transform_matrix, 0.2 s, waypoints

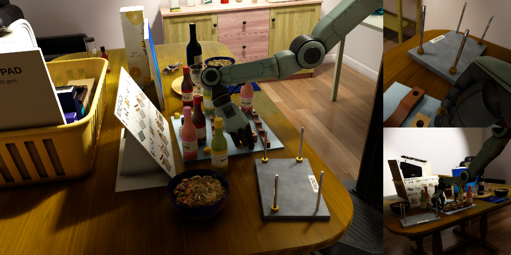R 600 -100 29, -34 10 -93, 29 96 -1, 4, tips 21 39 149, 22 71 151, 8 53 83, -13 49 74. Base. Camera 1233 747 666, -39 -79 -47, -88 47 -6
matrix: -0.893 0.294 -0.342 0.600 0.276 0.956 0.099 -0.100 0.356 -0.006 -0.934 0.029; gripper: 0.004; thumb: 0.021 0.039 0.149; index: 0.022 0.071 0.151; middle: 0.008 0.053 0.083; ring: -0.013 0.049 0.074
base: 0.000 0.000 0.000

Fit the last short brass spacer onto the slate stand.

matrix: -0.892 0.294 -0.343 0.602 0.275 0.956 0.104 -0.096 0.358 -0.001 -0.934 0.039; gripper: 0.000; thumb: 0.020 0.047 0.147; index: 0.022 0.065 0.149; middle: 0.008 0.053 0.080; ring: -0.013 0.049 0.071
